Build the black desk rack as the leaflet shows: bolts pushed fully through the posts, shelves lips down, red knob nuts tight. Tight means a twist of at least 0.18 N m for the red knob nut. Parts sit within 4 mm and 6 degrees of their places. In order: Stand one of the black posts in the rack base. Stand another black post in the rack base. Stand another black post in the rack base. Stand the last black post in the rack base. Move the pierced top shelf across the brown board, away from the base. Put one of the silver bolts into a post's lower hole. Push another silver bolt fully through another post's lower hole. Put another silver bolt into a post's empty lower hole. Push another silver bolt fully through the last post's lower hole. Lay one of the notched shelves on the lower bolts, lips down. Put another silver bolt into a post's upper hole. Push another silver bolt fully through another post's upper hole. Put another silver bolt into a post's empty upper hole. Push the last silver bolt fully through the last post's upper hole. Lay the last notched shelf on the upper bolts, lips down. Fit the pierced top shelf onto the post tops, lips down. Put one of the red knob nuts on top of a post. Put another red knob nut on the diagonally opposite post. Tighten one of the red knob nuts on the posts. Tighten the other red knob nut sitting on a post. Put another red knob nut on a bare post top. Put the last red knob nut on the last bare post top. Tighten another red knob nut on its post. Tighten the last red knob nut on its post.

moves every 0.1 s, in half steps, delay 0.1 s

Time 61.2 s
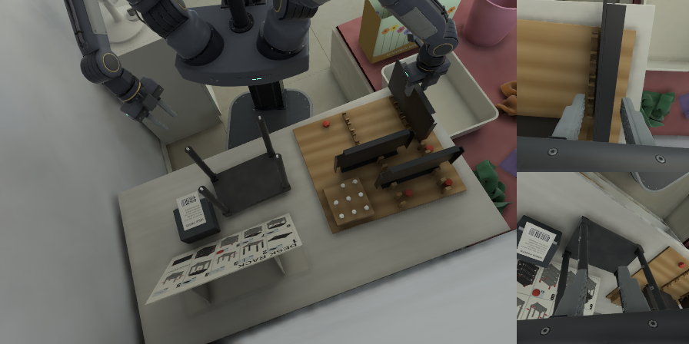C568 R405697365534593486554493584034e373600439 L585735398501600500596499529040e532619400

R561488479545542493500e553506430 L489438483496510501486
R566488475549546494500 L477438464492520504500
R563490474549546494500 L463450442490530505500
R561492471549548494500 L452462421486536503500
R560496468548548496500 L440478406486538503500
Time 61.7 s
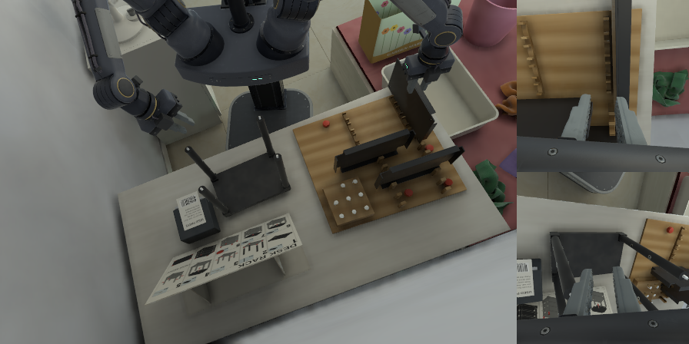C568 R421694358538592511580461547023e386602421 L579721388498600494599503512026e525611408

R558498468548546496500 L436490401485536505500e482498491
R560500464550548497500 L431498397487534506500
R557502461549548499500 L432504399488532504500
R558502461551546499500 L429506400487532502500
R560500462552546497500 L428510400487532502500
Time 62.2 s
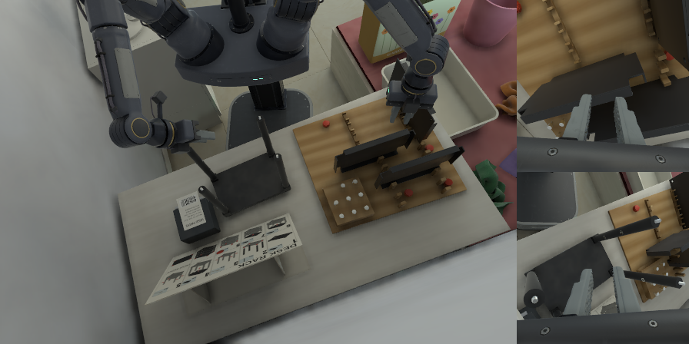C568 R436694348549581532587452490023e398612402 L562720362491598484598506481026e520610406

R562498465552544497500 L426518403487534502500
R560494468551542499500 L428528410489534502500e489530454
R557490476547536500500 L430540417489532502500e491538448
R548488483539530499500 L430554422489532502500e496546446
R532490492526520499500 L436566428489532502500e505554444
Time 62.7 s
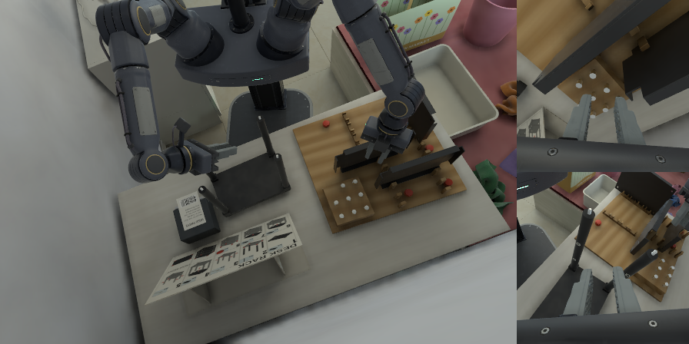C568 R452693339563564545574468441023e405627387 L544728338483596478588504452026e517616396

R515494499511510498500 L444572437489532500500e509560444
L453572447489530500500e510560448
L465562460491524501500
L477544475494516500500
L490518488
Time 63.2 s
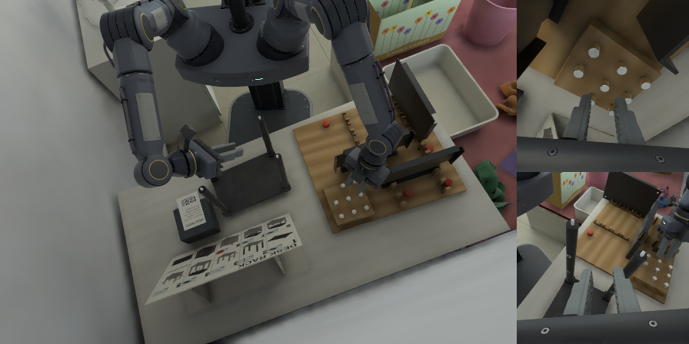C568 R455692338567559545569472434023e406630385 L532746323476594476572501431026e519630383

hold
hold
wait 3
R495500502
hold
hold
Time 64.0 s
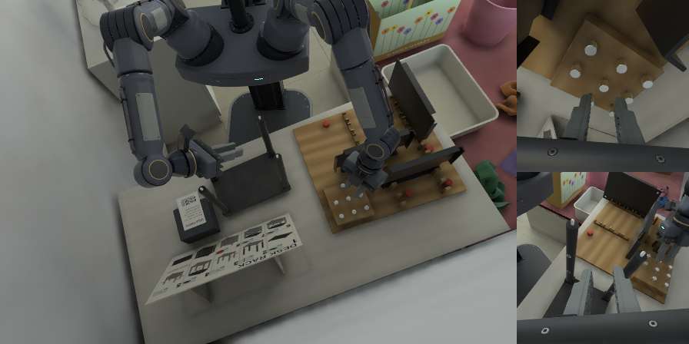C568 R455692338567559545570472434023e406629385 L531747322476594475572500430026e519632382

hold
L496514499
L492530493
R499498502 L489542490
L489540490500500500500
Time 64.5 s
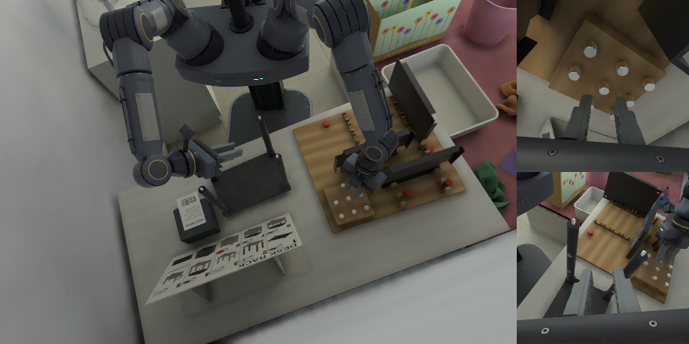C568 R455693338567559545570472434023e406630385 L530750321476594475571500430026e520635380

L490532492
L493520495
L498508499
hold
hold
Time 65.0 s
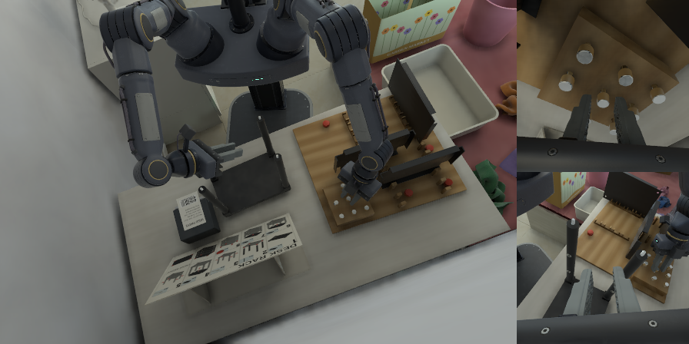C568 R455692338567559545570472434023e406629385 L529758319476594476571500430026e520641377

L497498501500500500474
hold
hold
hold
hold
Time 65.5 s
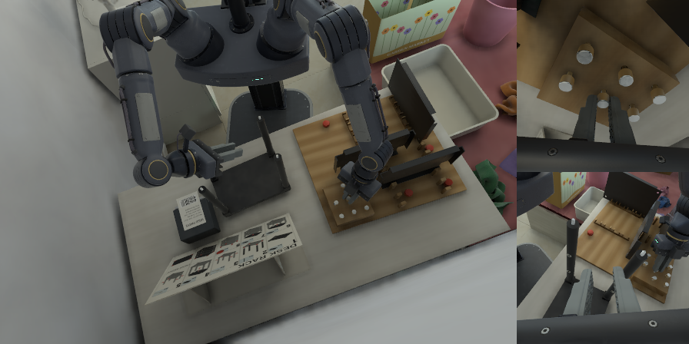C568 R455692338567559545570472434023e406629385 L528758319476594476571500430013e520641377

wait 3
L499480502
L499460504
L496436505500502500500
L491422507500506500500
L479410516499514497500e473440535
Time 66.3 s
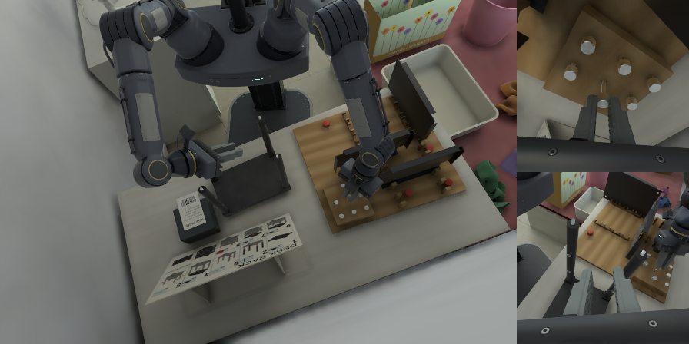C568 R455692338567559545570472434023e406629385 L528751319476594476571500430012e519636379

L465406528498524495500e466434543
L445404540496532492500
L432408552496538492500
L423414560498540493500
L418422564498540495500
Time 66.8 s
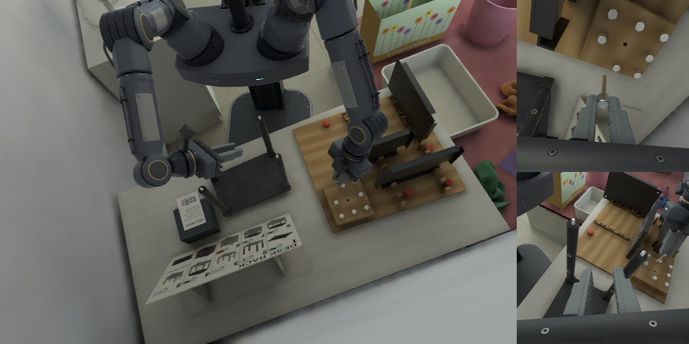C568 R455692338567559545570472434023e406630385 L518727327475595478554495416012e512617393

L413426565498540495500
L411428566496540494500
L406430560494540494500
L403432550491540495500e484468569
L397432538489542494500
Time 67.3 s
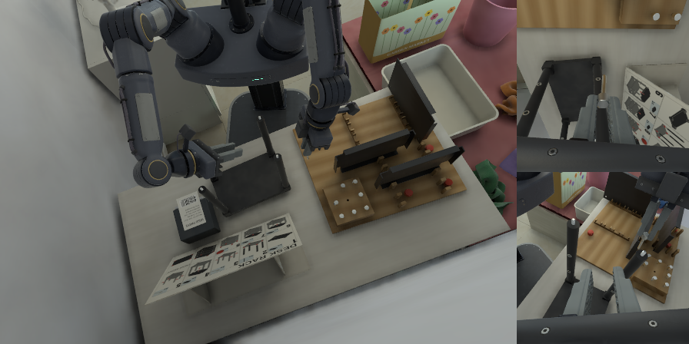C568 R455692338567559545570472434023e406630385 L496708343474595484520489403012e508603414

L395434526487540493500
L394436511484540492500
L398442500484536492500
L409450493483530494500
L429462491487524495500
